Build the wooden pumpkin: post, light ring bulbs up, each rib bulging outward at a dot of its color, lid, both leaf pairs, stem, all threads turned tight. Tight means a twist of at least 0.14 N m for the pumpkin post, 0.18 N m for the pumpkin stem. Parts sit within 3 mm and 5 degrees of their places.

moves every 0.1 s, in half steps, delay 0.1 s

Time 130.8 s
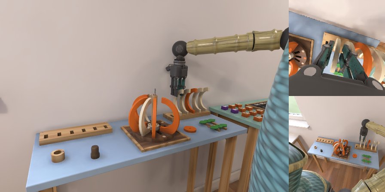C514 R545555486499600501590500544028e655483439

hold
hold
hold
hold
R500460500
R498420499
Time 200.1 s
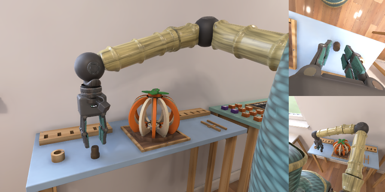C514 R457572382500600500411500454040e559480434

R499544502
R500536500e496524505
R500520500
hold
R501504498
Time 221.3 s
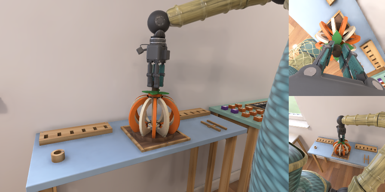C514 R509532428498600499559502581026e625439425

R498498499500608500500e482454466
R500498500500610500500e476448459
R500498500501612498500e472444453
R500498500501612498500
R500498500503612499500e462442442
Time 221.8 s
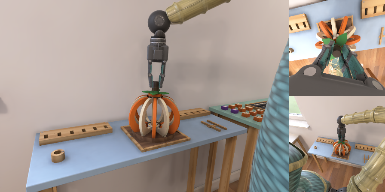C514 R509532428498600500599502489026e619425414

R500498500503614499500
R500498500500618500500e450444433
R500498500500618500500e447448431
R500498500500608500500e445452431
R500498500501594498500e449462437
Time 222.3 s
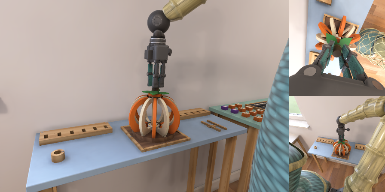C514 R509532428498600501535501406026e607409397

R499498502501582498500
R499498502502564501500
R499498502502532501500e469482465
hold
hold
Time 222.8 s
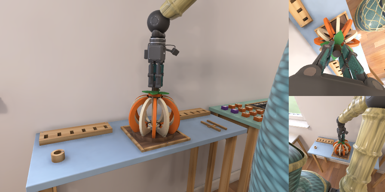C514 R509532428499600501470500405026e595402383

hold
R500500500500500500500
hold
hold
hold
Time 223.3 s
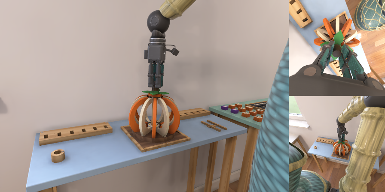C514 R509532428499600500469500405026e595401382

R500500500500498500510
hold
hold
hold
R498500499500482500500
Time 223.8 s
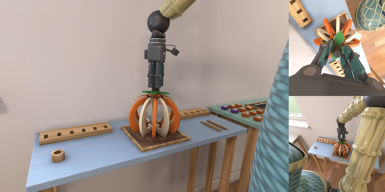C514 R510532428499600500469500405036e595402382

R498500499503438499500e535518539
R500500500502400501500
R502500501500384500500e567544577
R500500500500382500500
R498500499500382500500e557556575
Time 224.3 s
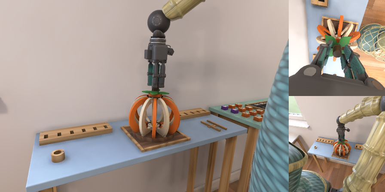C514 R509532428498600502544502410036e605408394

R499500497500382500500e554562573
R500500500498382499500
R500500500498384499500e539560560
R499500497500386500500e537562557
R499502497500388500500
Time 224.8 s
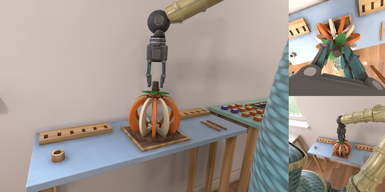C514 R509532428498600500600502500036e618424413

R498500499500390500500e523554543
R498500499500394500500
R500500500500394500500e517548536
R499500497500394500500
R499500497498394499500e511544531
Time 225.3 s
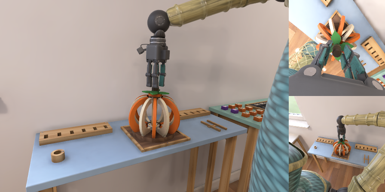C514 R509532428498600500550501586036e625438424

R498500499498394499500
R500500500500394500500e507542525
R500500500500394500500
R498500499500394500500e505536519
R498500499500392500500
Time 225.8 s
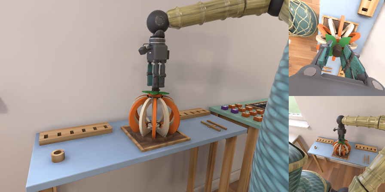C514 R509532428499600499453500588036e627449432

R501500498500394500500e506534518
R501500498500396500500
R498500499498400499485e502530516
R498500499498434499500
R498500499500474500500
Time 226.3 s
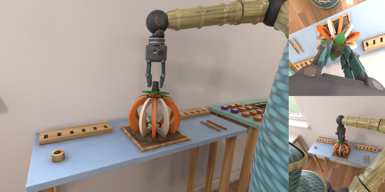C514 R509532428500600500401500512030e628458436

hold
R498500499500504500500
R498500499500536500500
R498500499500576500500e500480489
R498500499500598500500
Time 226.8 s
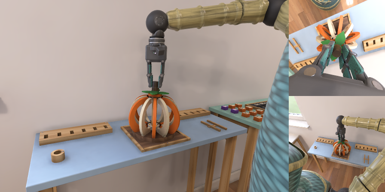C514 R509532428500600500403500526026e627458436

R500500500500604500500e500472485
R498500499502608501500e500470485
R498500499500608500500
R498500499500606500500e495464481
R498500499501606498500
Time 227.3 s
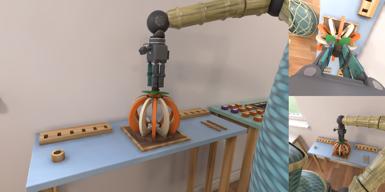C514 R509532428499600499470501595026e627449432

R500500500500606500500e492462477
R498500499500606500500e493462475
R498500499500606500500e490460472
R498500499501606498500e487456470
R500500500501608498500
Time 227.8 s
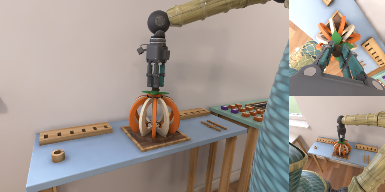C514 R509532428498600499565502576026e625439425

R498500499502610501500e482448462
R500500500502610501500
R500500500500612500500e472446453
R498500499501610498500e468448452
R500500500501612498500
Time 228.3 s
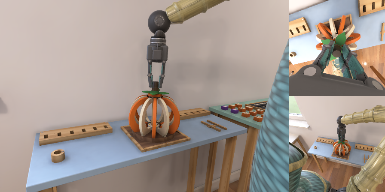C514 R509532428497600500598503480026e619425414

R500500500500616500500e455442437
R500500500500616500500e451446436
R500500500501616498500e445446431
R500500500501614498500
R499500502501604498500e440456431
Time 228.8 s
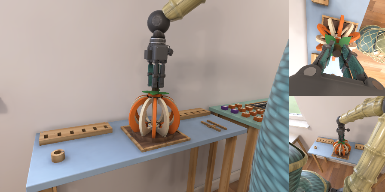C514 R509532428499600501527501404026e607410397

R499500502502594501500
R499498502502562501500
hold
hold
R499498502500500500511
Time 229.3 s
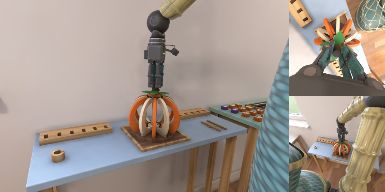C514 R509532428499600501470500405026e595402383

hold
R500500500
hold
R501500498502496501500
R499500497500458500500
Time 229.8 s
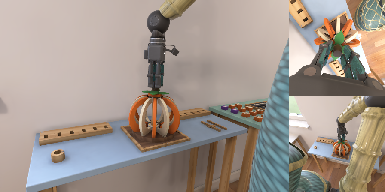C514 R509532428499600501470501405037e595402383

R499500497500412500500e549530558
R501502503500388500500e565542576
R501502503500382500500e565550578
R499500497500384500500e559554575
R499500497500384500500e554558571
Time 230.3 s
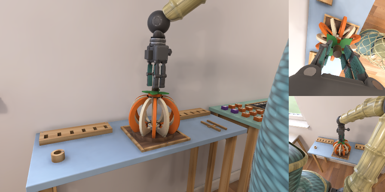C514 R509532428498600501556502417037e607410397

R500500500500382500500e550560567
R500500500500382500500
R499500497500386500500e535558556
R499500497498388499500
R500502500498390499500e524556545
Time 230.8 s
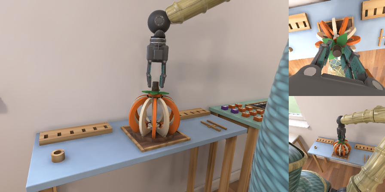C514 R509532428498600500599502513037e620426415

R498500499500392500500e522554540
R499500497500394500500
R499500497500394500500e514546532
R498500499500394500500
R500500500500394500500e510544528
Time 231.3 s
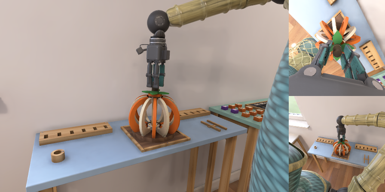C514 R509532428498600499540501592037e625440425

R498500499500392500500
R498500499500394500500e507540525
R498500499500394500500
R501500498498394499500e505536519
R501500498498394499500
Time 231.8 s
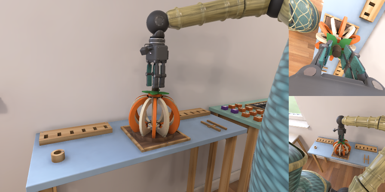C514 R509532428499600499442500582037e627451432

R500500500500396500500e504534517
R498500499500396500500
R498500499500416500463
R498500499500458500500
hold
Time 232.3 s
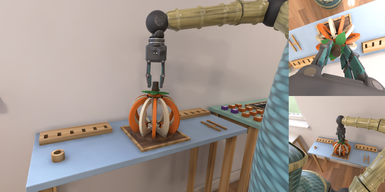C514 R509532428500600500400500508028e627458436

hold
R498500499500522500500e502500501
R498500499500564500500
R498500499500596500500e498476488
R499500497500606500500
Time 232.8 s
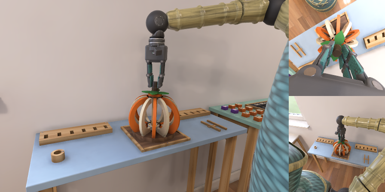C514 R509532428500600499408500538025e627457436

R499500497500606500500e499468482
R498500499500606500500
R498500499500606500500e497466481
R498500499501606498500e494466482
R498500499501606498500
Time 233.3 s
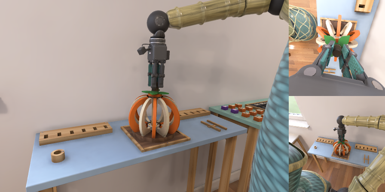C514 R509532428498600499484501599025e627449431

R498500499500606500500e491460475
R498500499502606501500e493462475
R500500500502606501500
R500500500500608500500e484452465
R498500499501608498500e480454465
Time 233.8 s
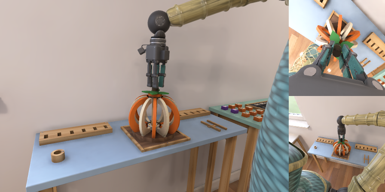C514 R509532428497600499575502566025e624437424

R500500500501610498500
R500500500500612500500e472444453
R498500499500612500500e470446452
R500500500501612498500e464446447
R500500500501612498500
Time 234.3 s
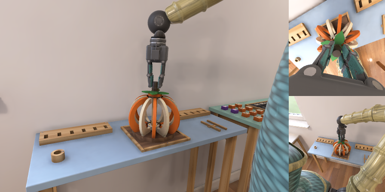C514 R509532428497600500594503466025e618423412

R500500500501612498500e453444436
R500500500501608498500
R499500502500572500500e464466456
R499500502502530501500
hold
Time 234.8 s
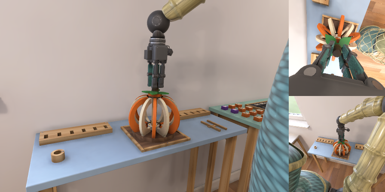C514 R509532428498600501537501407025e607410397

hold
R500500500500500500500
hold
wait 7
R500500500500500500517
hold
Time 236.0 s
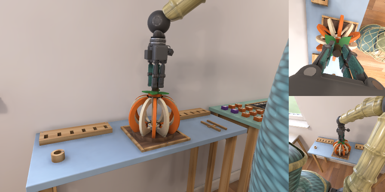C514 R509532428498600501536501407025e607409396

hold
hold
R498494499501486498500
R498484499501454498500
R500474500500424500500e547532542
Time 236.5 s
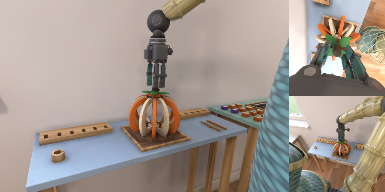C514 R509531428499600501544502410043e607409396

R502468501497406501500e559546556
R504450495497414501500e555536539
R505416483500448500500e551506502
R510400467500478500540e543484477
R516418457500490500540e537478470
